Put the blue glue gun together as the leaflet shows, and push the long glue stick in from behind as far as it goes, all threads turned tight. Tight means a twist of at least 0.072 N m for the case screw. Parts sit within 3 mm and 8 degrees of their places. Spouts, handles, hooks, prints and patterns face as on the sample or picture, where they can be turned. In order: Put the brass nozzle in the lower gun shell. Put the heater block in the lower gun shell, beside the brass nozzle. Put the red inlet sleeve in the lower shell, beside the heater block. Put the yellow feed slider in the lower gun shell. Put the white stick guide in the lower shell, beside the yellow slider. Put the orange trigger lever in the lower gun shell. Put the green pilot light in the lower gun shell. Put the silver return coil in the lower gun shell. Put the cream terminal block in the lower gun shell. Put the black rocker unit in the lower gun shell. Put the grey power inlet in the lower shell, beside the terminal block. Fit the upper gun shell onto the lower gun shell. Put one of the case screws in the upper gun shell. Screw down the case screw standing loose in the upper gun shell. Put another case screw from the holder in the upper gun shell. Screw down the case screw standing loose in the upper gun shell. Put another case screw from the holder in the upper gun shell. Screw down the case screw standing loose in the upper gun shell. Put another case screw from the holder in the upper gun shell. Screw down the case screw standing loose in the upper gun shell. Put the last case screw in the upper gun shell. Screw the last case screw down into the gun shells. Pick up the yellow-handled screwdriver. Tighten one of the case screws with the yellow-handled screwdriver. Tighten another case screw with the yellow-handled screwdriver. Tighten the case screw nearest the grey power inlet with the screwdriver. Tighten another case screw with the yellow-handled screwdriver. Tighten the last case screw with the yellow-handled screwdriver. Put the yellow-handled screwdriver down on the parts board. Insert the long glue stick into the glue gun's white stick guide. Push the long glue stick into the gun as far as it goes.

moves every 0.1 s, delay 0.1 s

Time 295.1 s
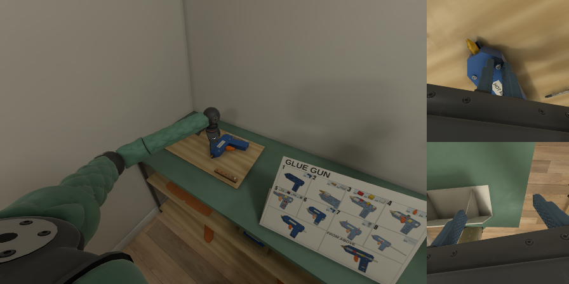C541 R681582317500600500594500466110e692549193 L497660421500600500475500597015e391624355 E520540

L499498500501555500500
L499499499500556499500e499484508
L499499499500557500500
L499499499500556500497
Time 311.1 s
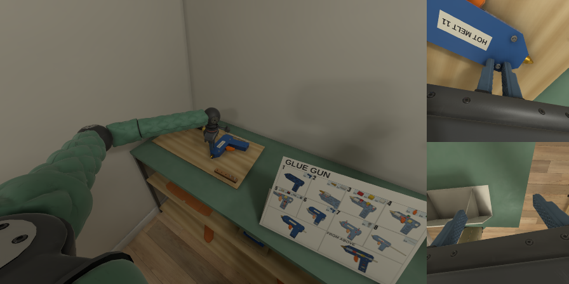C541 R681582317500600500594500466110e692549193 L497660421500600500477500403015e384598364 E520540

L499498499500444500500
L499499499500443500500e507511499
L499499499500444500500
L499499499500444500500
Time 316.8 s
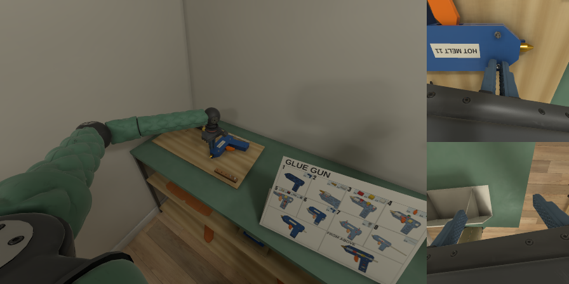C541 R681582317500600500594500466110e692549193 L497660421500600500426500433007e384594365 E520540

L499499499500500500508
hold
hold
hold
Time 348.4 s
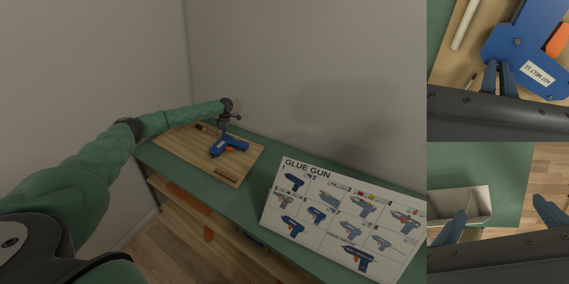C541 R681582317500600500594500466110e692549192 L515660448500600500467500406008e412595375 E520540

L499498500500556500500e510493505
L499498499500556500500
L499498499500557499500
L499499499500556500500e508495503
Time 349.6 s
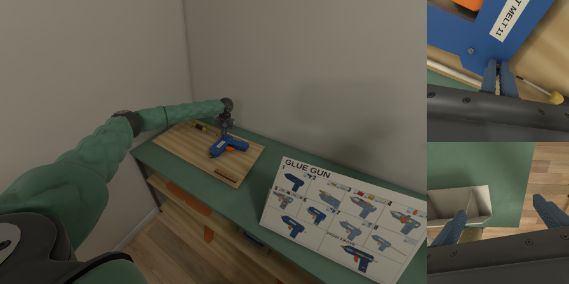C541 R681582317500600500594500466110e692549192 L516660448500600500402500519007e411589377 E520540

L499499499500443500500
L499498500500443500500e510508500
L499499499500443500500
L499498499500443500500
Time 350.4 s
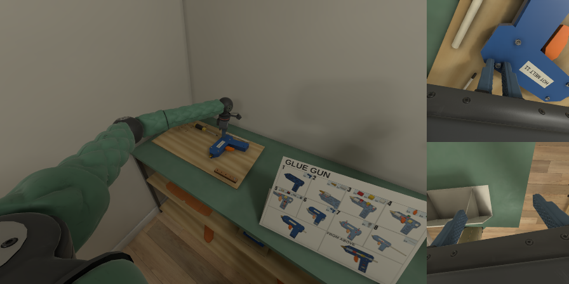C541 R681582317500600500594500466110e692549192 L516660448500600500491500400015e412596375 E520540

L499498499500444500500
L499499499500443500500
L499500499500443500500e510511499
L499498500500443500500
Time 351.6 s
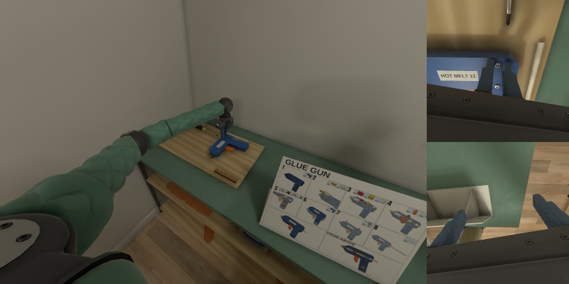C541 R681582317500600500594500466110e692549193 L516660448500600500567500574015e415610371 E520540

L499500499500444500500e513514496
L499499499501443500500
L499498499500448500500
L499499499500467500500
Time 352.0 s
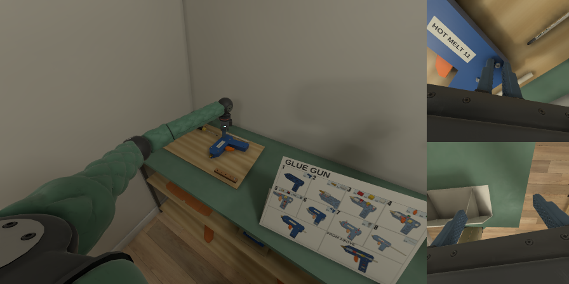C541 R681582317500600500594500466110e692549193 L516660448500600500490500600015e417615368 E520540

L499499499500488501500
hold
hold
L499498500500523499492e503491505
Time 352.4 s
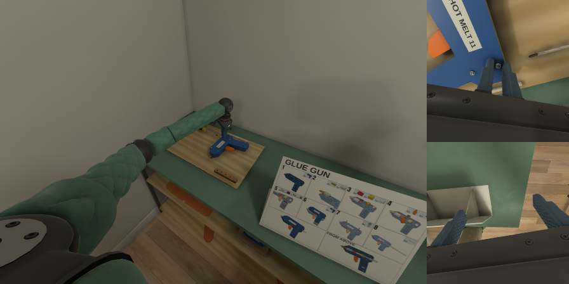C541 R681582317500600500594500466110e692549193 L516660448499600500461500592015e419618367 E520540

L499498500500546499500
L498498500500556500500
L498499499500556500500e501486507
L499499499500557500500
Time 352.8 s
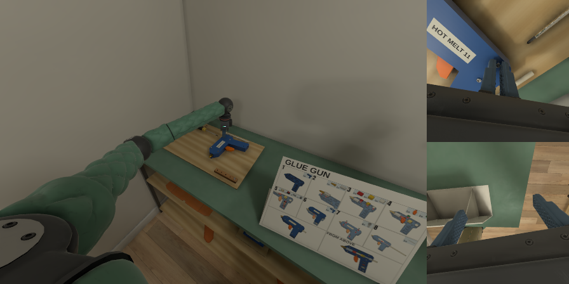C541 R681582317500600500594500466110e692549193 L516660448500600500514500599008e417614369 E520540

L499499499500556499500
L499499499500556499497e503488506
L498499500500556500504
L498499500500556500500
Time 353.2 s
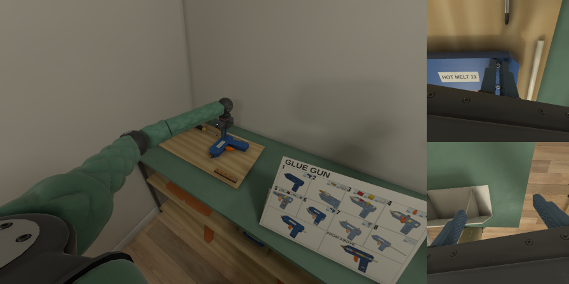C541 R681582317500600500594500466110e692549193 L516660448500600500583500556007e414608371 E520540

L499499499500557500500e505489506
L499499499500555500500
L499499499500556500500
L499499499500556500500e507490505
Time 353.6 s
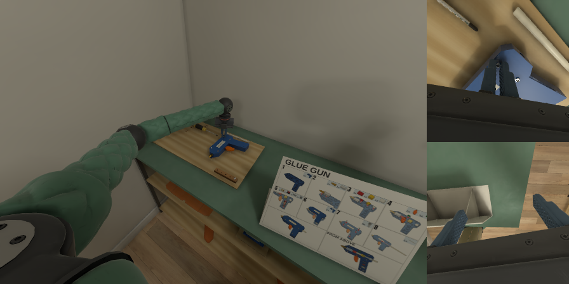C541 R681582317500600500594500466110e692549193 L516660448500600500597500476008e413603373 E520540

L499499499500556500500
L499499500500555500500
L499499499500556500500
L499499499500556500500e507491505
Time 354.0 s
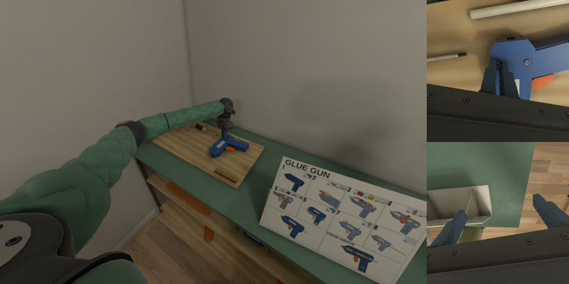C541 R681582317500600500594500466110e692549193 L516660448500600500547500412008e413599375 E520540

L498499499500558500500
L498499500500556500500
L499499499500556500500
L499499499500557500500e508493504
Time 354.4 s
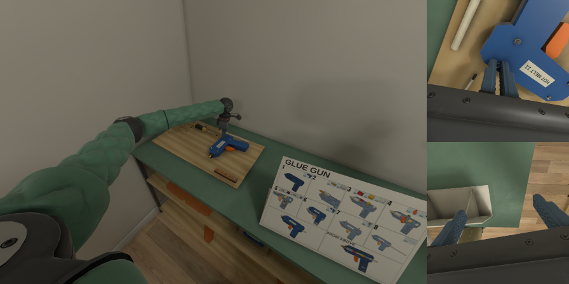C541 R681582317500600500594500466110e692549193 L516660448500600500467500406008e412594376 E520540

L499499499500557500500
L499499499500556500500
L499499499500557500500e507494503
L498499499500556500500
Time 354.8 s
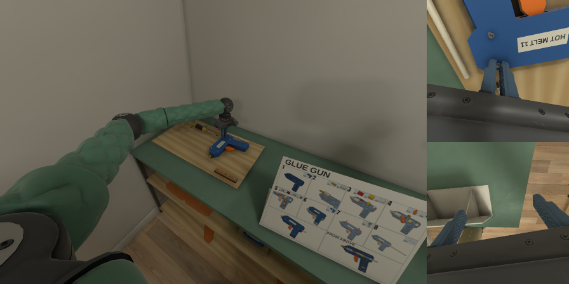C541 R681582317500600500594500466110e692549193 L516660448499600500408500461008e412591377 E520540

L498499500499556500500
L499499500499557500500
L499499500500550499510e508495503
L499499500501510499507
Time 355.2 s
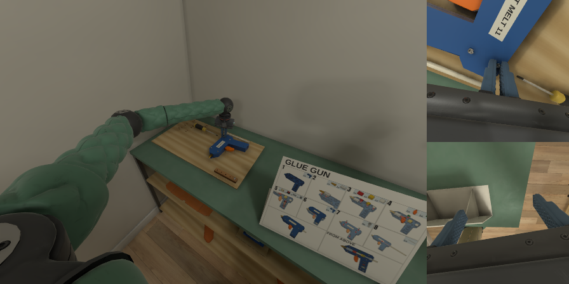C541 R681582317500600500594500466110e692549193 L516660448499600499409499542008e412588377 E520540

L498499499500468500500
L499498499500447500500
L499498499500443500500e509508500
L499499499500444500500
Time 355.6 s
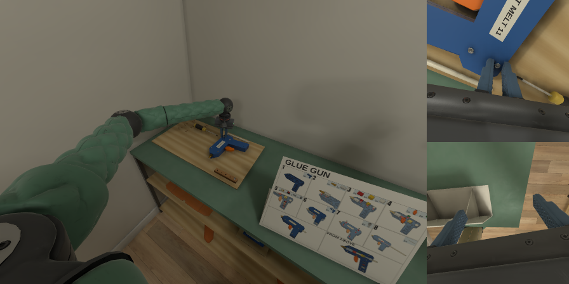C541 R681582317500600500594500466110e692549192 L515660448500600500402500519015e411589377 E520540

L499498499500443500500
L499498499500444500500
L499498499500443500500e509508500
L499499499500443500500
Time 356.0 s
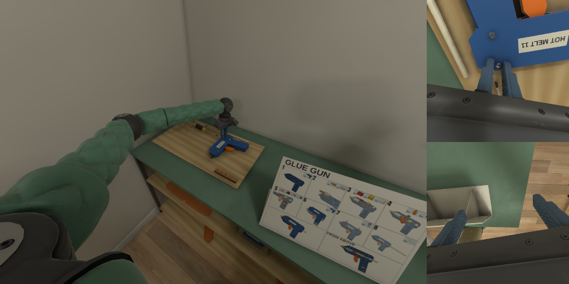C541 R681582317500600500594500466110e692549192 L515660448500600500420500440015e412593376 E520540

L499498500500444500500
L499499499500444500500
L499499499500444500500e510509500
L499499499500443500500
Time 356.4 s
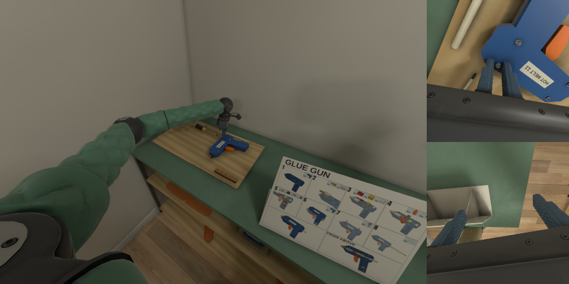C541 R681582317500600500594500466110e692549192 L516660448500600500490500400015e412596375 E520540

L499498500500445500500
L499499499500445500500
L499499499500443500500e510510499
L499499500500443500500
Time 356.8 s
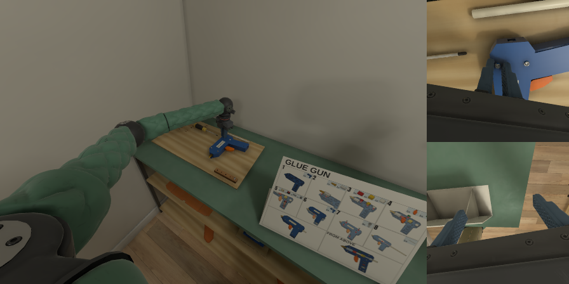C541 R681582317500600500594500466110e692549193 L516660448500600500567500426015e412600374 E520540

L498499500500443500500
L498499499500445500500e510511498
L499498499500443500500
L499499499500443500500
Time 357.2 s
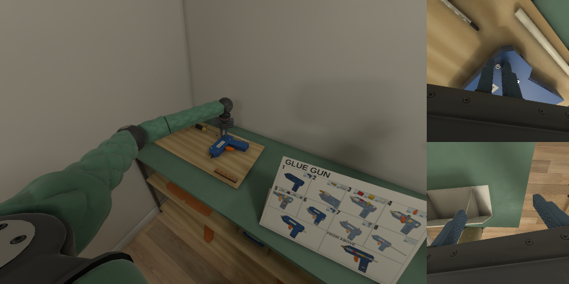C541 R681582317500600500594500466110e692549192 L515660448500600500600500500015e413604373 E520540

L499500499500444500500e512513497
L499499499500443500500
L499499499500444500500
L499499499500445500500e512513497
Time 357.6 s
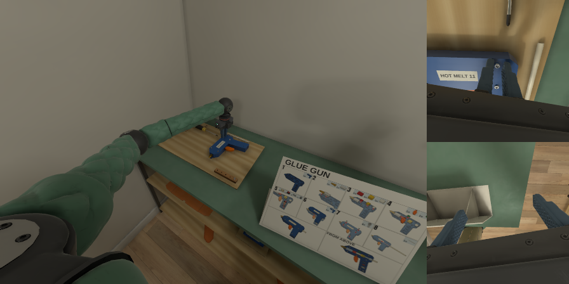C541 R681582317500600500594500466110e692549193 L516660448500600500566500575015e415609371 E520540

L499498500500443500500
L499498500501444500500
L499499499500449500500e514513497
L499499499500466500500
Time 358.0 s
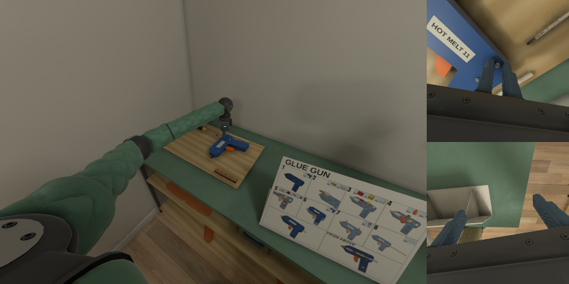C541 R681582317500600500594500466110e692549193 L516660448500600500490500600015e417615369 E520540

hold
hold
hold
L498499499500500500492
hold
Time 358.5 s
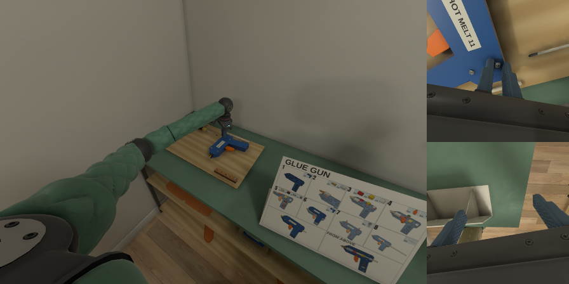C541 R681582317500600500594500466110e692549193 L516660448500600500462500592015e418617368 E520540

L499499499
hold
hold
hold
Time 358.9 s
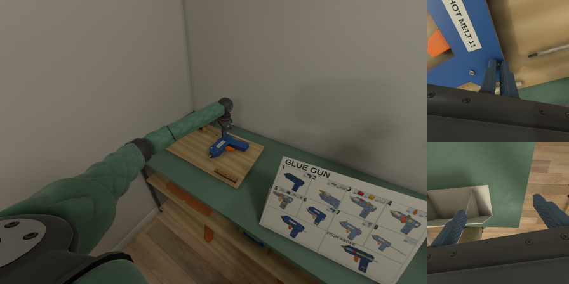C541 R681582317500600500594500466110e692549193 L516660448500600500461500592008e418617368 E520540

L499499499500512500497
L499499499500534500500
L499499499500549500500e502486507
L499499500500554500500
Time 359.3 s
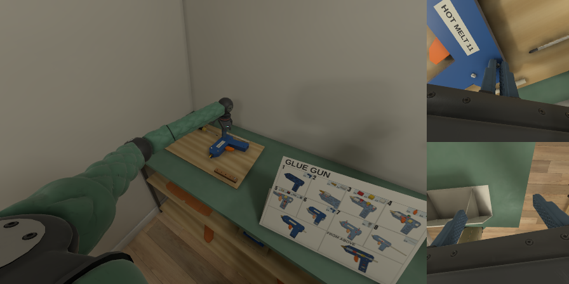C541 R681582317500600500594500466110e692549193 L516660448500600500483500598008e417616368 E520540

L498499500500555499500
L499499499500554499500e502488506
L499499499500554500500
L499499499500554500500
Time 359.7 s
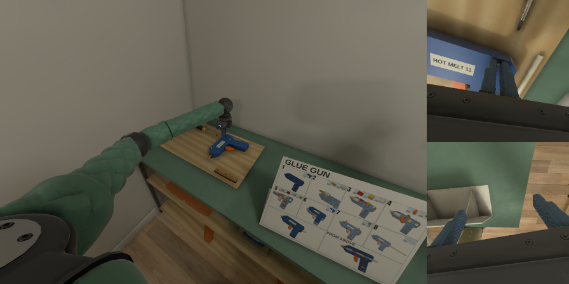C541 R681582317500600500594500466110e692549193 L516660448500600500559500581008e415610371 E520540

L499499500500555500500
L498499500500556500500e505488506
L498499500500554500500
L499499499500555500500
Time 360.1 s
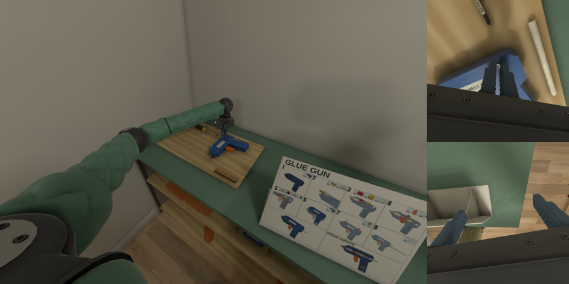C541 R681582317500600500594500466110e692549193 L516660448500600500599500514008e414605372 E520540

L499499499500555500500e506491505
L499499499500554500500
L499499499500554500500
L499499499500555500500e507491505
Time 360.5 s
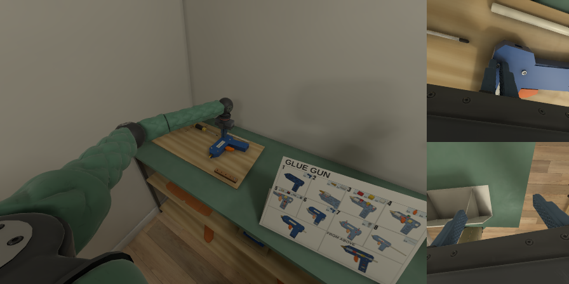C541 R681582317500600500594500466110e692549193 L516660448500600500579500438008e413600374 E520540

L499499499500554500500
L498499499500555500500
L499499500500554500500
L499499500500554500500e508492504
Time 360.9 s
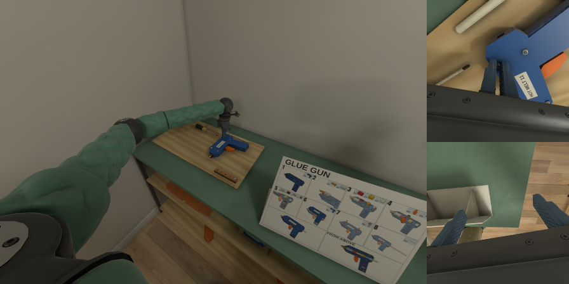C541 R681582317500600500594500466110e692549193 L516660448500600500509500400008e412596375 E520540

L499499499500555500500
L498499499500555500500
L499499499500556500500
L499499499500555500500e508493504
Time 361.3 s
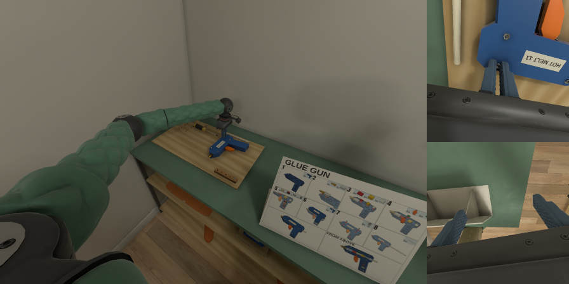C541 R681582317500600500594500466110e692549193 L516660448500600500435500424008e412593376 E520540

L499499499500554500500
L499499499500555500500
L499499500500555500500
L499499500500555500500e508495503
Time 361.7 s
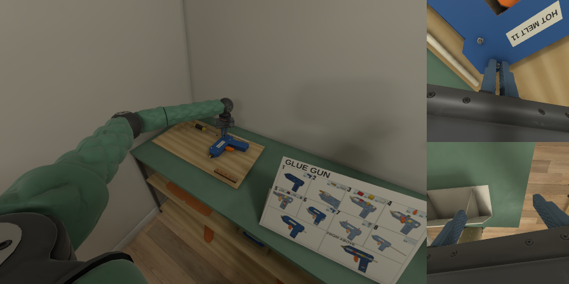C541 R681582317500600500594500466110e692549193 L516660448500600500400500495008e411590377 E520540

L498499499500543500500
L498499499500521500500
hold
hold
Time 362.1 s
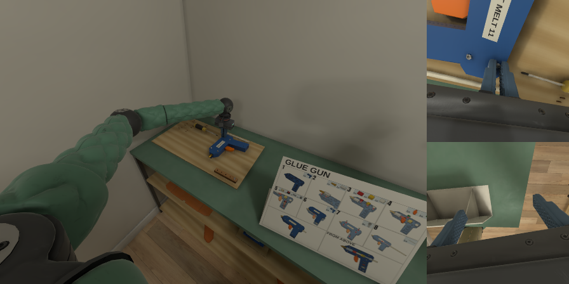C541 R681582317500600500594500466110e692549193 L516660448500600500414499552007e411587377 E520540

L499499500500506500500
L499499500500512500500
L499499499500509500500
L499499499500504500500
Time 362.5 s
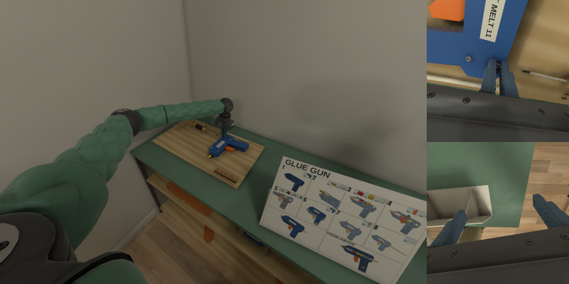C541 R681582317500600500594500466110e692549193 L516660448500600500419500559008e411587378 E520540

hold
hold
L499499499500500500507
hold
hold
